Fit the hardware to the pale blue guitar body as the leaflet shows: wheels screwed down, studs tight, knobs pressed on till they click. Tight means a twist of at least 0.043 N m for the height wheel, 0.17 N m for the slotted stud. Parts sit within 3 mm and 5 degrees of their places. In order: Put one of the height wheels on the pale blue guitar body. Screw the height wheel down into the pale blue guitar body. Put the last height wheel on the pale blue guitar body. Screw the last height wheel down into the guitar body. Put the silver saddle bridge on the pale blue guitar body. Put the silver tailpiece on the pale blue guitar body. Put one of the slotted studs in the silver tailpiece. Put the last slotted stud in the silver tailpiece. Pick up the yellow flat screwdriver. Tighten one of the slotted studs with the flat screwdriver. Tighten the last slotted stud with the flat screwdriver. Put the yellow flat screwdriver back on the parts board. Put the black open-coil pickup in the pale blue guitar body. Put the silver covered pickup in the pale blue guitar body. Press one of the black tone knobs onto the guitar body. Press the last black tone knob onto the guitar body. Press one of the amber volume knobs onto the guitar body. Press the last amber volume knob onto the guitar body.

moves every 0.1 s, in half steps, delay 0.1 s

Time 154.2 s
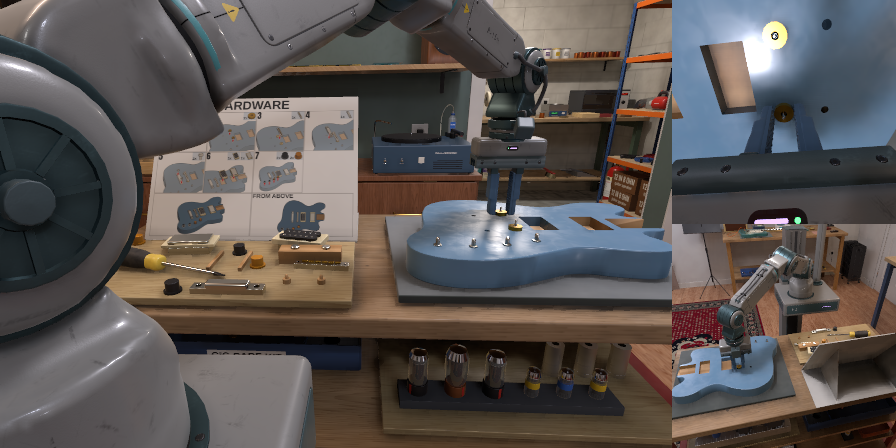C518 R575556418500600499400501506028e517476361

R505502503501384502500
R503504503501378502500
R503504503501378502500
R503502503500378500500
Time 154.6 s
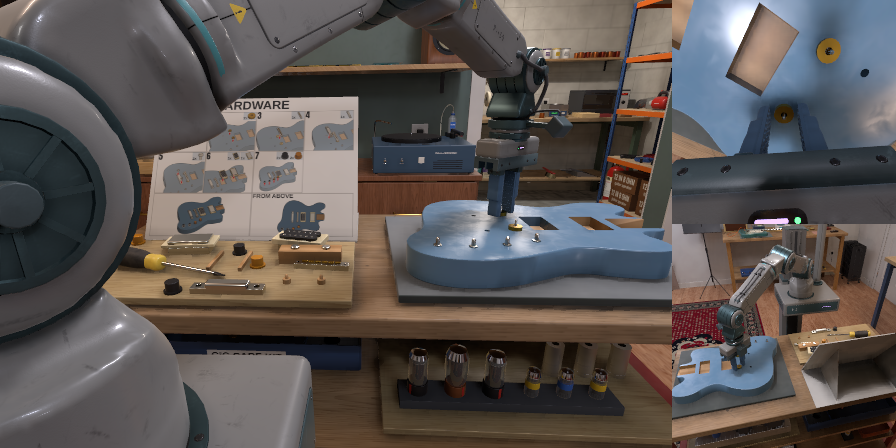C518 R575556418501600499424500435028e520475359

R505502503498378501500
R505502505499378502500
R505504503501378502500
R503502503501378502500
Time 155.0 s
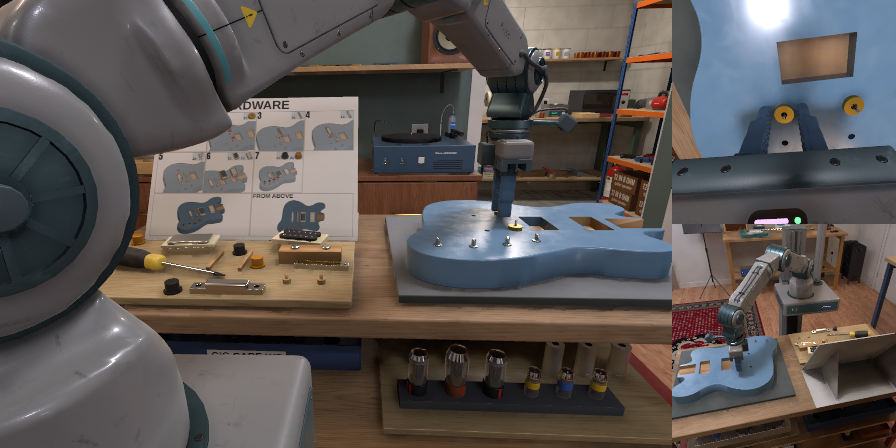C518 R575556418501600499503499400028e523474356

R503502503500378500500
R505504503500380500500
R503504503499380502500e501472481
R503502503499378502500
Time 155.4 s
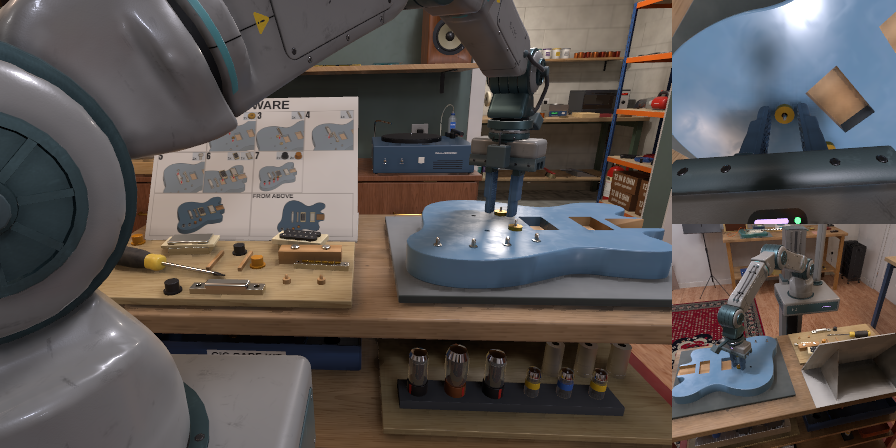C518 R575556418501600500579499439028e527474352

R505502505501378502500
R503502503500378500500
R503502503500378500500
R505502503501378502500
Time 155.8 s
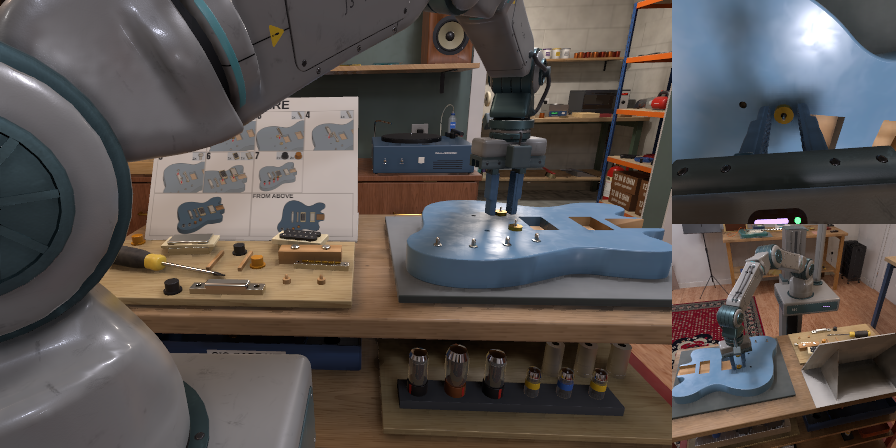C518 R575556418500600500597500523028e531475349

R505504503501380502500
R505504503500380500500
R503502503500378500500
R505502503498378501500
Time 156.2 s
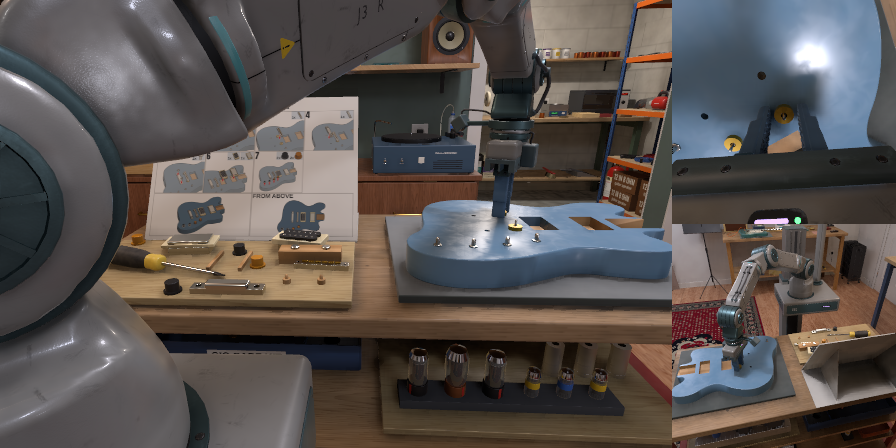C518 R575556418500600500545500590028e534476346

R505502503499378502500
R504502505501394502489
R505502503500476500500
R503502503500566500500e481464499
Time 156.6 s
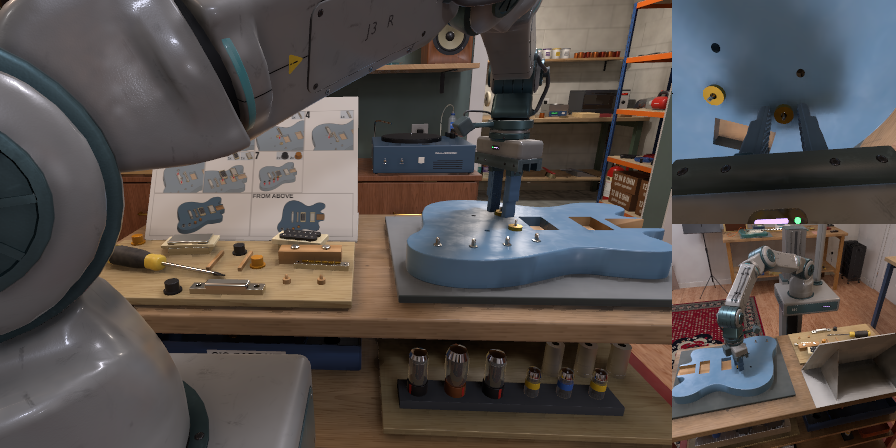C518 R575556418500600499462501593020e537479344

R504502505500614500500
R504502505502622499500
R503502503499622498500
R505502503499622498500
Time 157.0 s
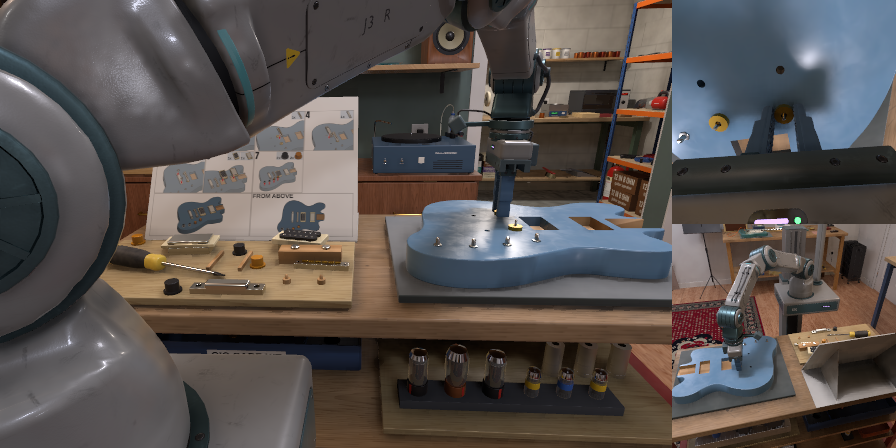C518 R575556418500600499525501597020e535477346

R505502503500622500500
R505502503500622500500
R503502503500622500500
R503502503499622498500
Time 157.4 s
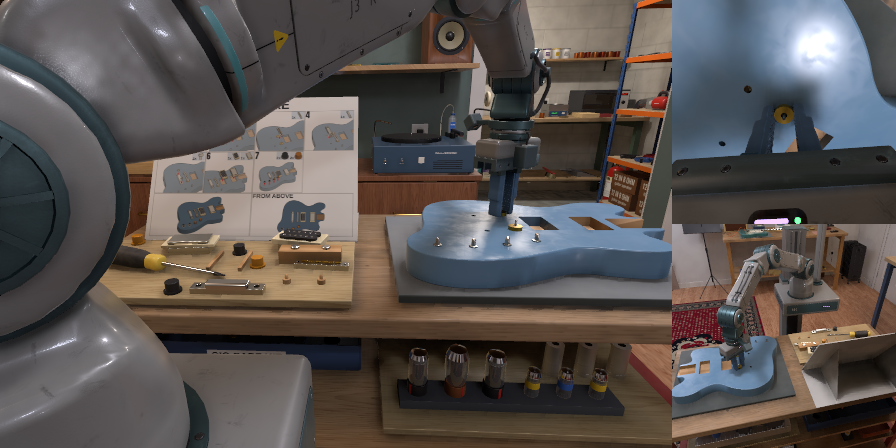C518 R575556418500600500591500541020e532475348

R503502503499622498500
R503502503500620500500
R503502503500620500500e464468512
R503502503500622500500
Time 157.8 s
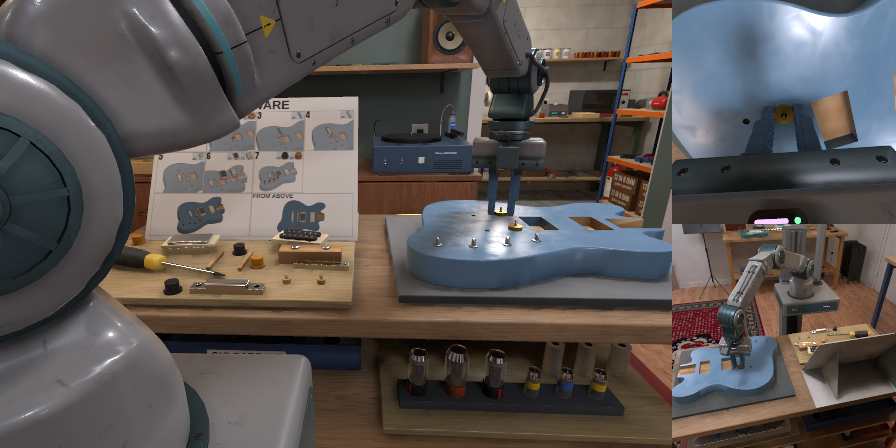C518 R575556418501600500590499456020e528474352

R503502503500622500500
R503502503500622500500
R503502503500622500500
R503502503500622500500
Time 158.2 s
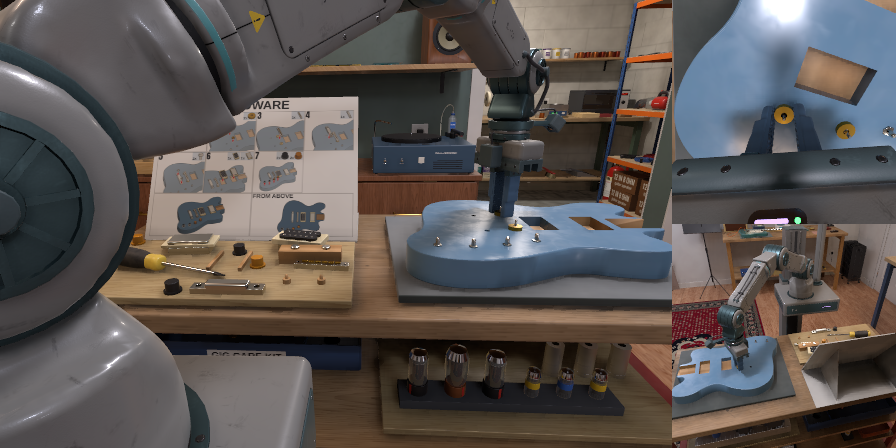C518 R575556418501600500522500403020e524474355

R503502503499622498500
R503500503499622498500
R503500503500622500500
R503500503500622500500
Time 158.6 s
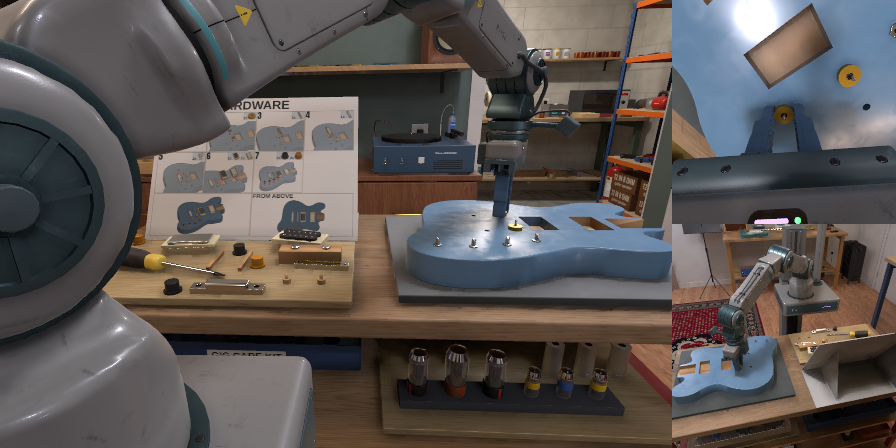C518 R575556418501600499438500421020e520474358

R503500503500620500500
R505500503499612498500
R505500505499572498500
R505500505500528500500
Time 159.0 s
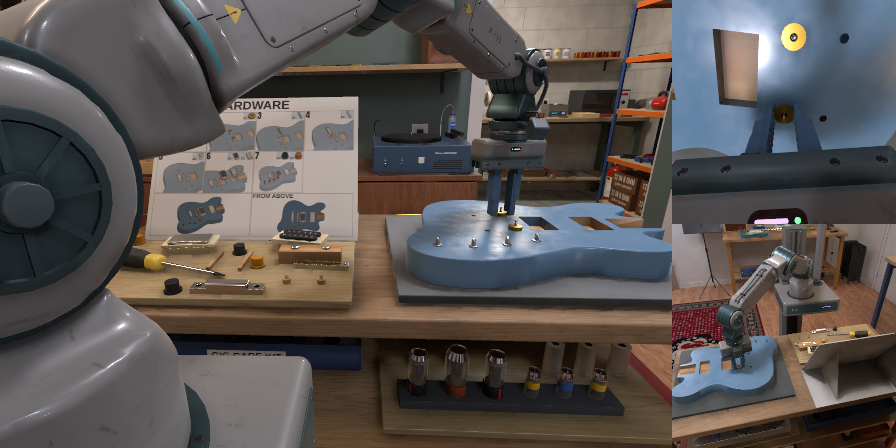C518 R575556418500600499400500495020e517476361

hold
R504500505500500500500
hold
hold
R503500503500450500515
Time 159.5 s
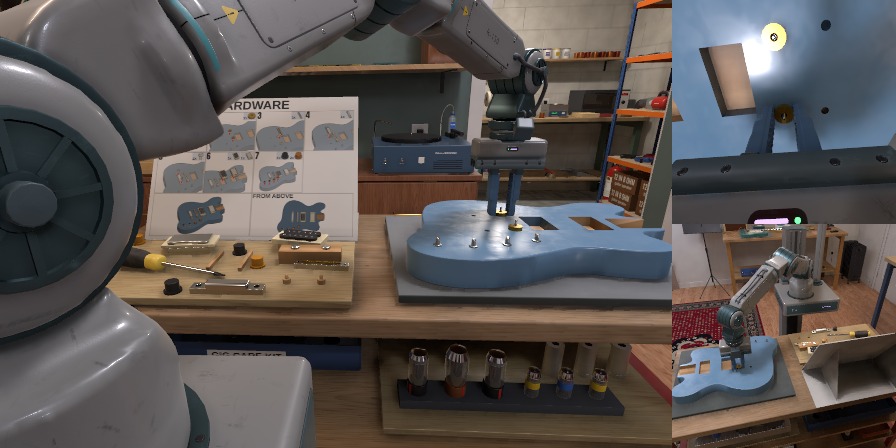C518 R575556418500600499400500508020e517477362

R503502503500400500508
R505502503501378502500
R505504503501378502500e495460483
R505504503501378502500
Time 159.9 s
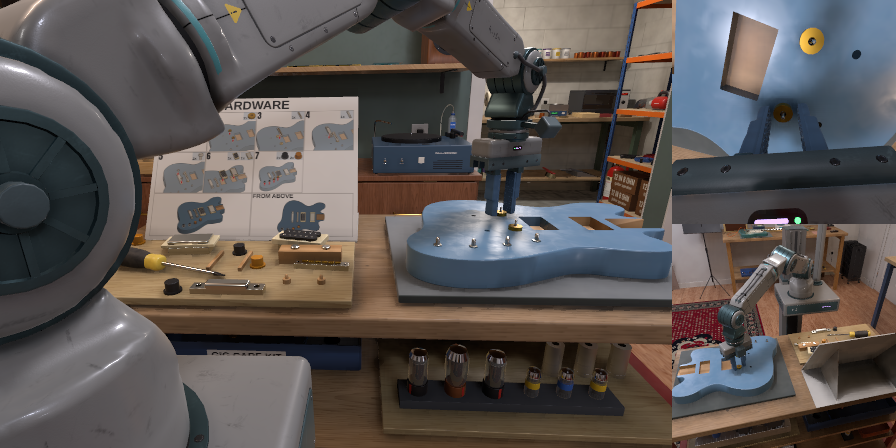C518 R574556418501600499412500453028e519475360

R503502503500378500500
R503502503500378500500
R505502503499378502500
R505504503499378502500
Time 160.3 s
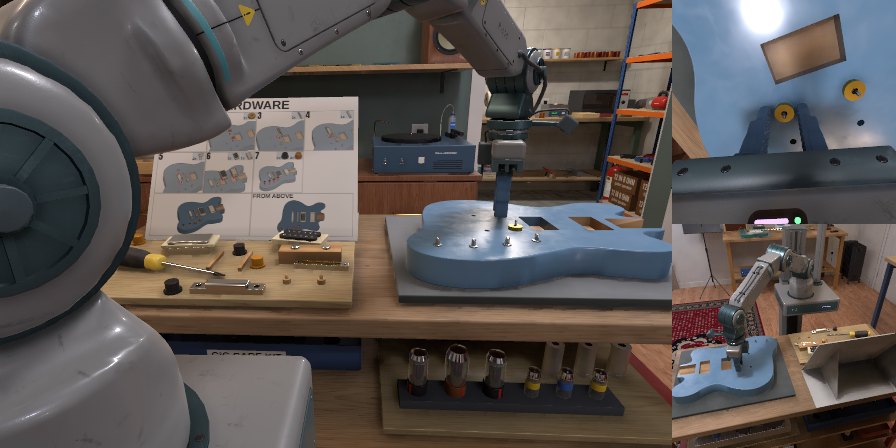C518 R574556418501600500480500402028e522473356

R505504503501378502500
R503504503501378502500
R505502503500378500500
R505504503500378500500
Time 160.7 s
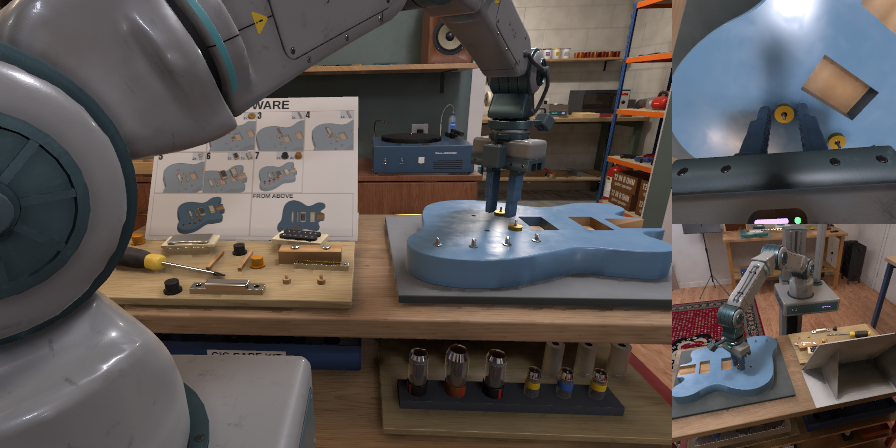C518 R575556418500600500564500423028e526474353

R503502503498378501500
R503502503498380501500
R504502505501378502500
R505502503501378502500
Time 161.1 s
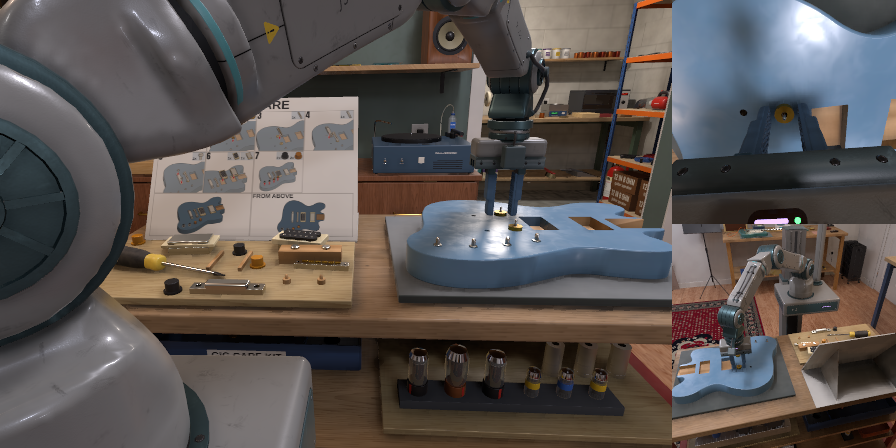C518 R575556418501600500600499501028e530475350

R505502503501378502500
R503504503498378501500e503478482
R503504503500378500500
R505502503501378502500
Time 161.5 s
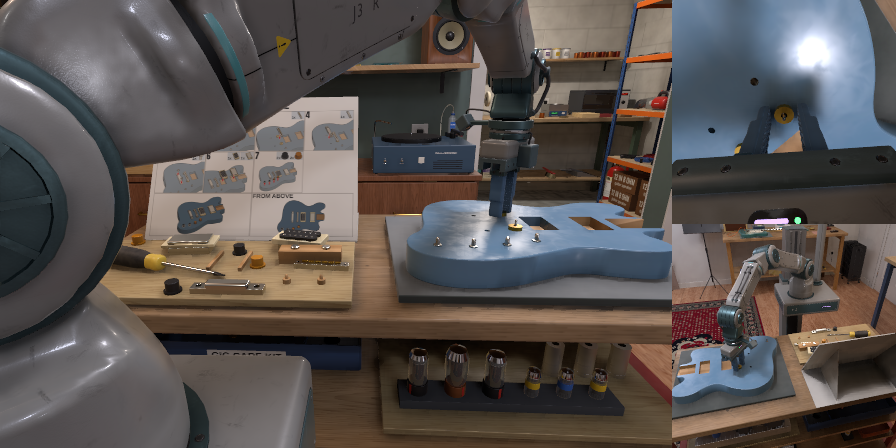C518 R575556418500600499562500578028e534476347

R505502503501378502500
R504502505500378500500
R505504503500396500489
R503502503500478500500
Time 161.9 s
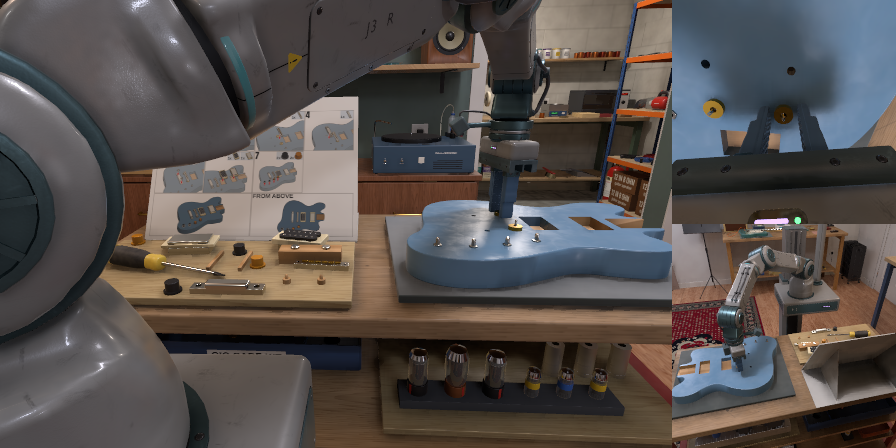C518 R575556418500600499479501598028e537478344

R504502505500566500500
R504502505500612500500
R505502503500622500500
R505502503500622500500
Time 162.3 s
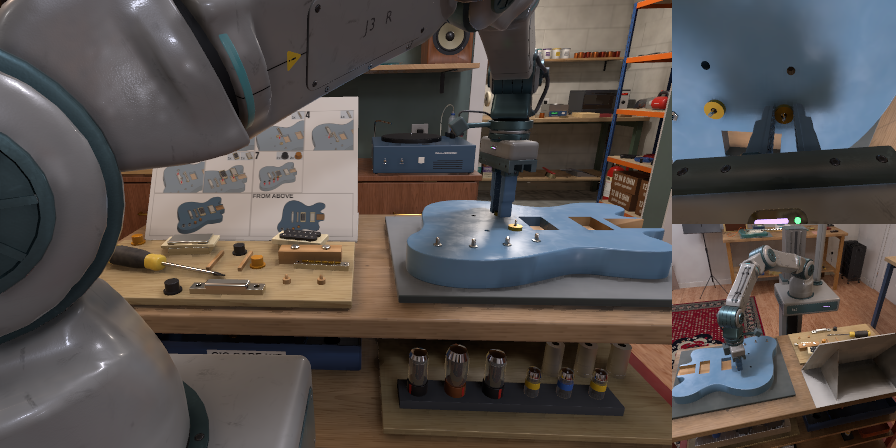C518 R575556418500600499502501600019e536478345

R505502503499622498500
R505502503499622498500
R503502503500622500500e469462509
R503502503500622500500
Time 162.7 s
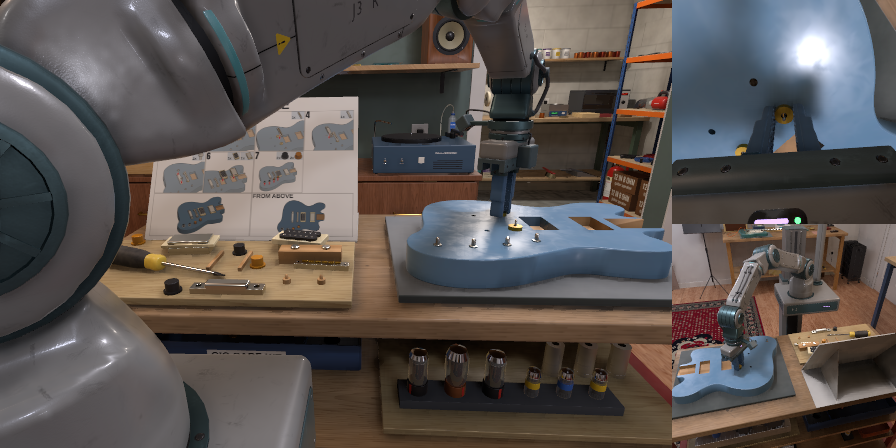C518 R575556418500600500579500561019e532475348

R503502503500622500500
R503502503499622498500
R503502503500622500500
R503502503500622500500
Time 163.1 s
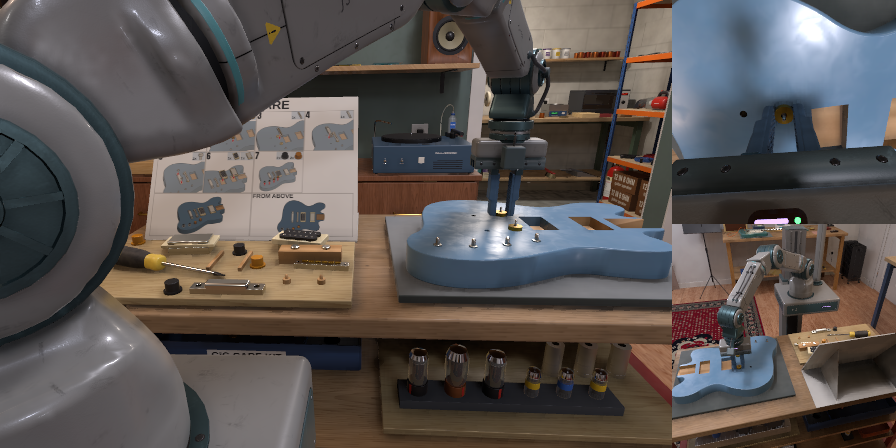C518 R575556418501600500597499477019e529474350

R503502503500620500500
R503502503500620500500
R503502503500622500500
R503502503500622500500
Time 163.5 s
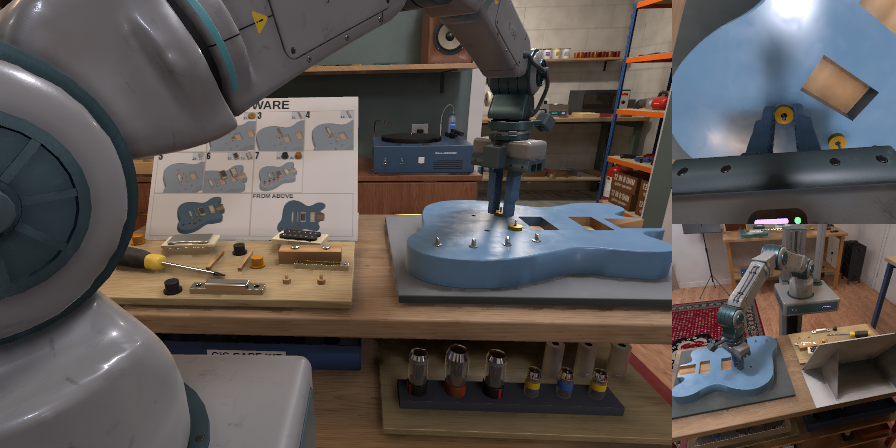C518 R575556418501600500544500410019e525474354

R503502503500622500500
R503502503500622500500
R503502503499622498500
R503502503499622498500
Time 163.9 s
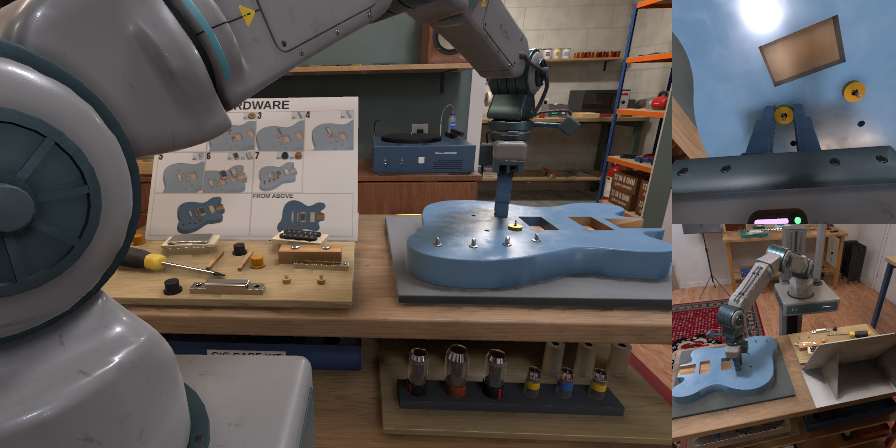C518 R575556418501600500458500409019e521474357

R503502503500622500500
R503500503500622500500e460474513
R503500503500612500500
R504500505500572500500
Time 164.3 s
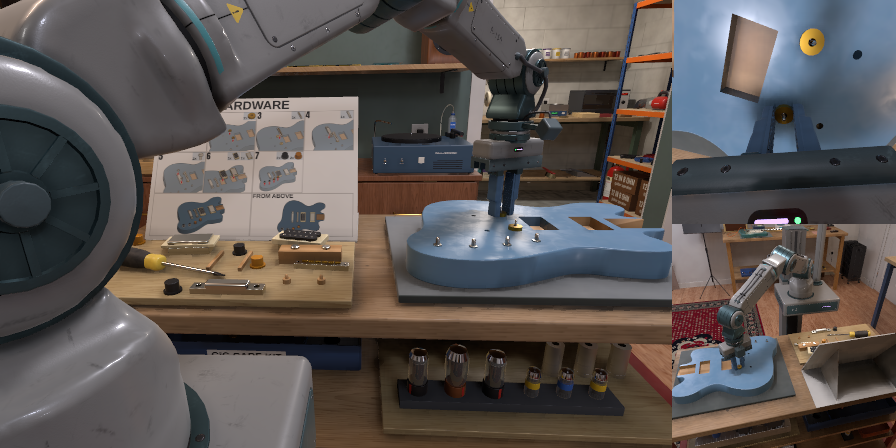C518 R575556418500600499403500476019e518475360

R504500505500528500500
hold
hold
R504500505500450500509
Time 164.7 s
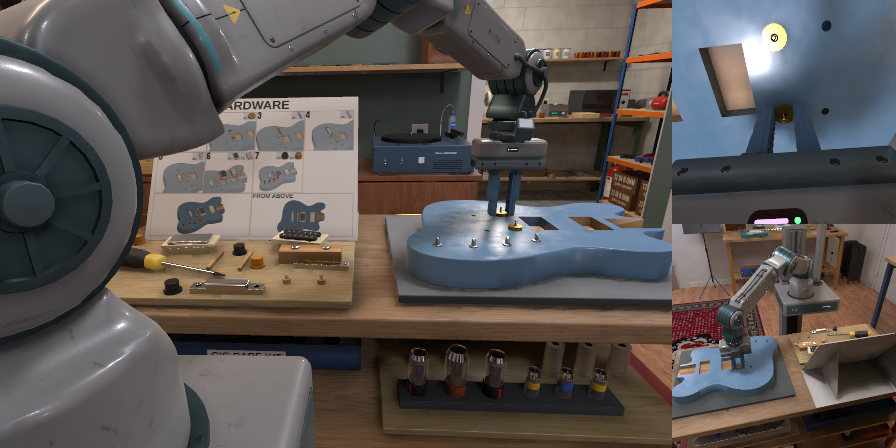C518 R575556418500600499400500508019e517476361

R504500505500400500500
R505500503500378500500
R504504501501376502500
R505504503501378502500
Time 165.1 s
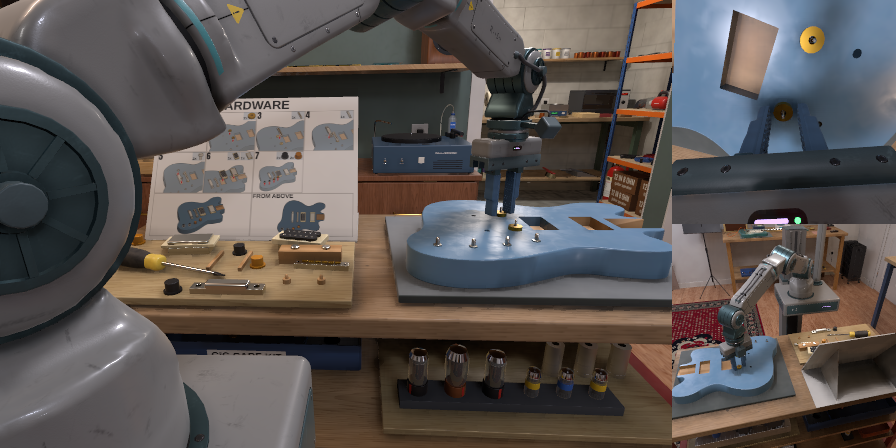C518 R574556418501600499412500453028e519475360

R505502503501378502500
R505502503498378501500
R505502503498378501500
R504504505501378502500
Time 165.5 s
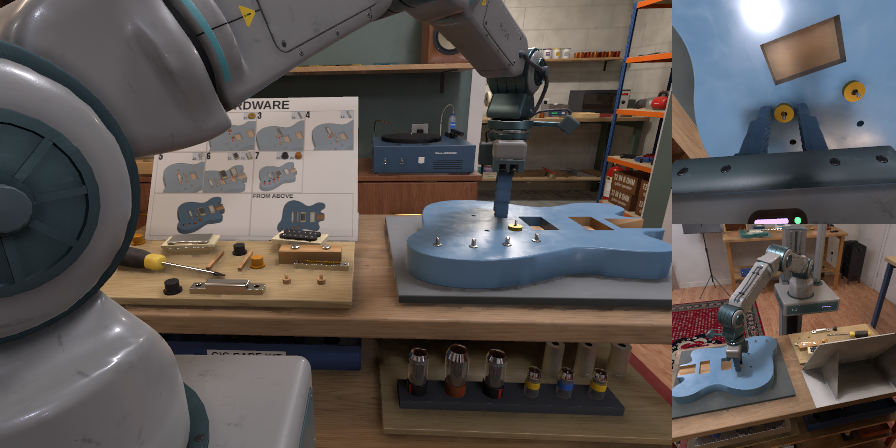C518 R575556418501600499481500402028e523474356

R503502503501378502500
R503502503501378502500
R503502503500378500500
R505504503498378501500
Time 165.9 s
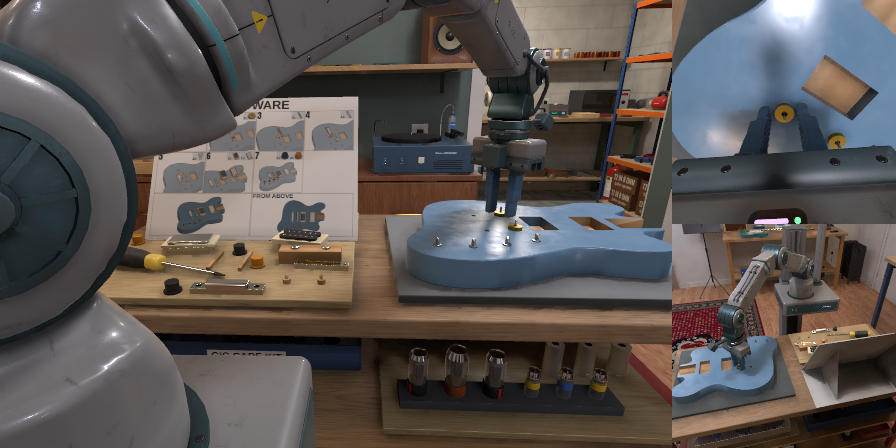C518 R575556418500600500564500423028e526474353

R505504503498378501500
R505504503501380502500
R503502503501380502500e503472481
R505502503500378500500
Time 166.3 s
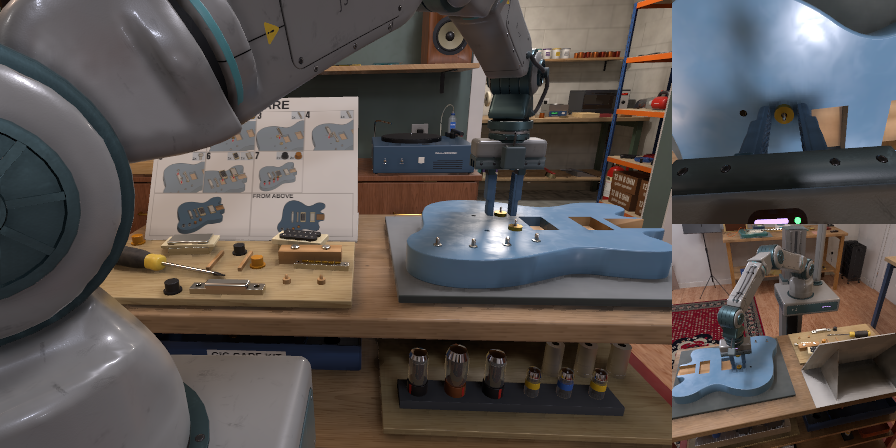C518 R575556418500600500600500501028e530475350

R504502505500378500500
R503504503499378502500
R505502503499378502500
R505502503501378502500
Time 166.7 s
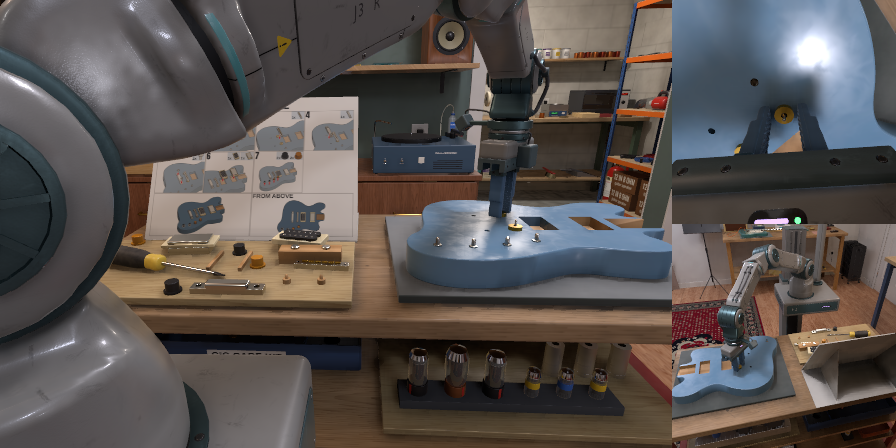C518 R575556418500600499562500578028e534476347

R505502503500378500500
R503502503500378500500
R504504505501386502500
R505502503501428502500
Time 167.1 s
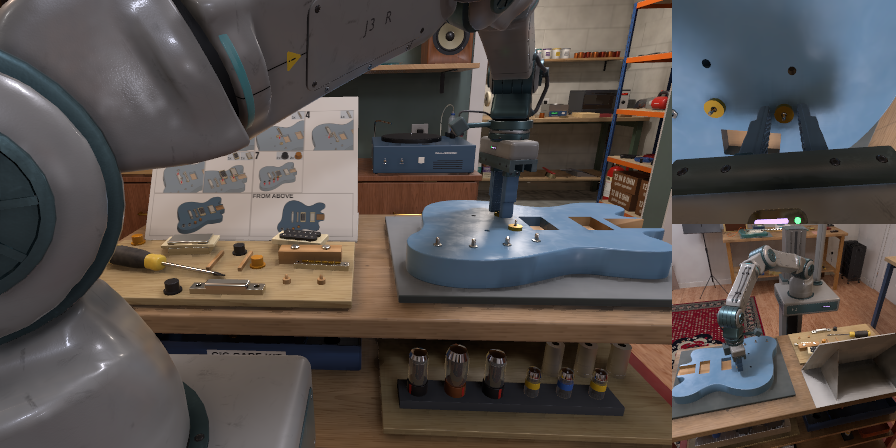C518 R575556418500600499478501598028e537478345

R505502503500472500500
hold
hold
hold
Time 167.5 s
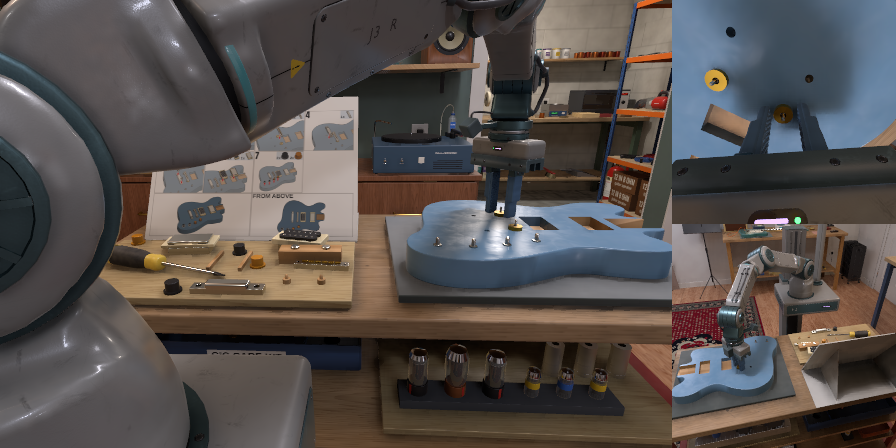C518 R575556418500600499448501585028e538479344

hold
R505502503500548500487
R505504503500596500500e480464502
R503502503500616500500
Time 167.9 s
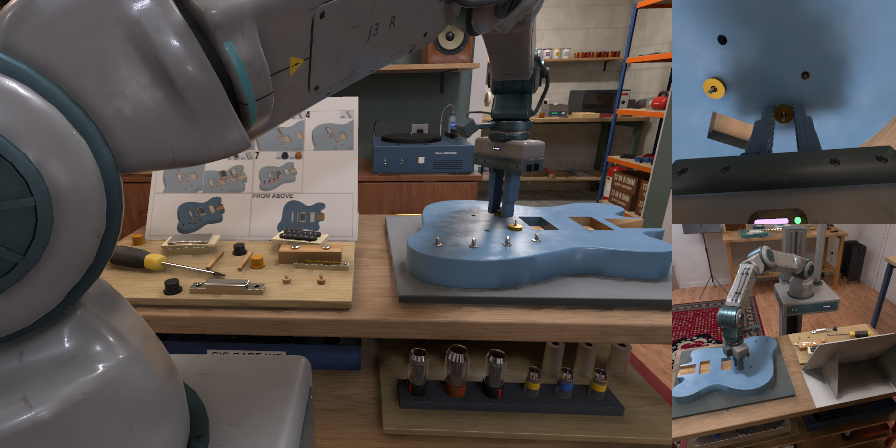C518 R575556418500600499469501595020e537479344

R503502503500616500500
R503502503499616498500
R503502503499616498500
R503502503500616500500
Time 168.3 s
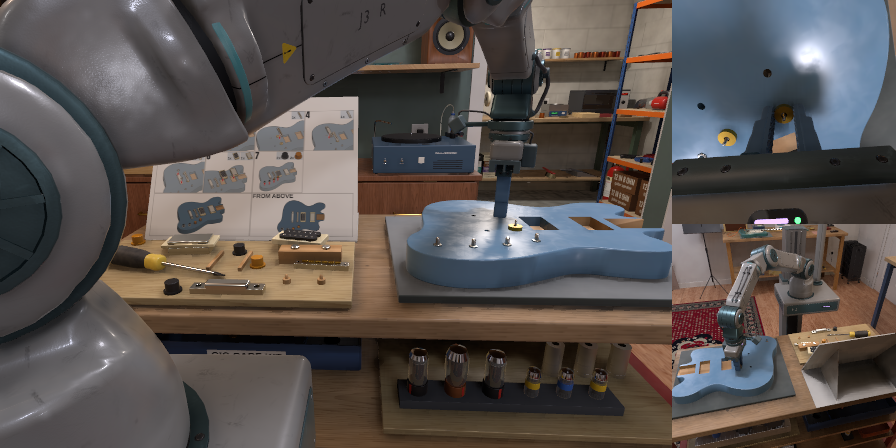C518 R575556418500600499551500586020e535477346

R503502503500618500500
R503502503500618500500
R503502503500616500500
R503502503499616498500
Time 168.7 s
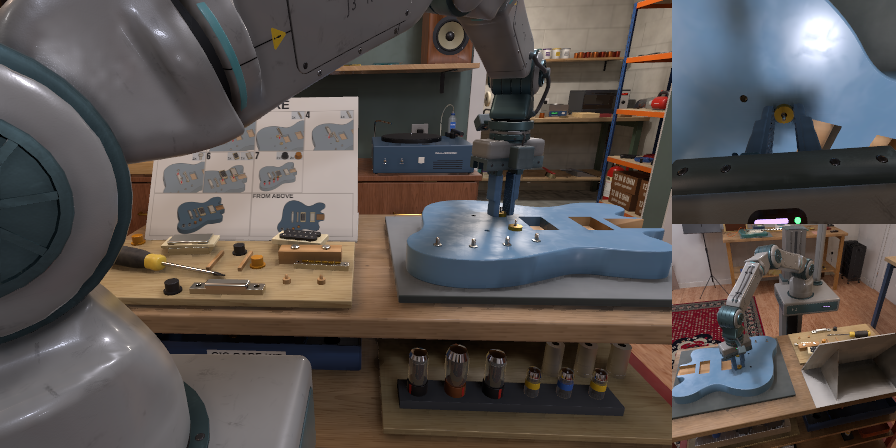C518 R575556418500600500598500518020e531475349

R503502503499616498500
R503502503500616500500
R503502503500616500500
R503502503500618500500
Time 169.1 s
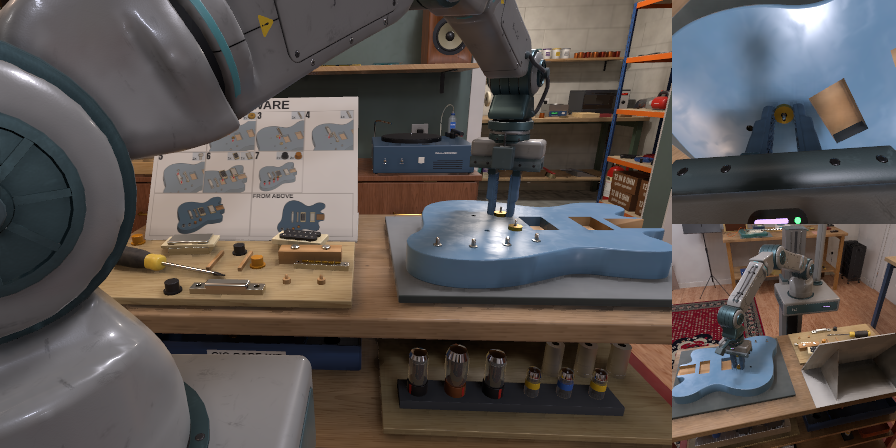C518 R575556418500600500579500439020e528474352

R503500503500618500500e464466512
R503500503500616500500
R503500503499616498500
R503500503499616498500
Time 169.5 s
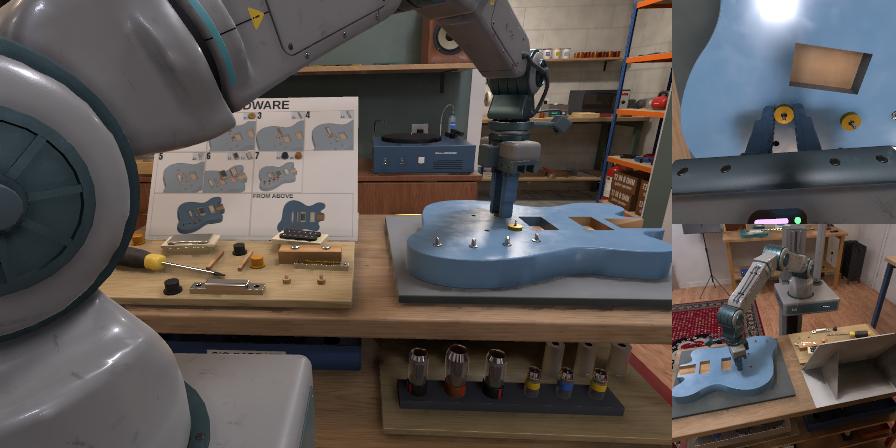C518 R575556418500600500506500400020e524474355

R503500503500616500500
R503500503500616500500
R503500503500618500500
R503500503499618498500
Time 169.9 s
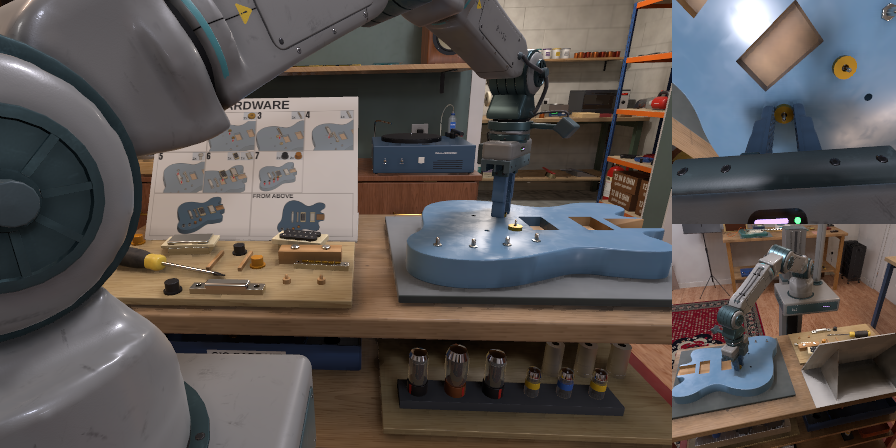C518 R575556418500600499429500430020e521475358

R503500503499616498500
R503500503499616498500
R503500503502618499500
R505500503500618500500
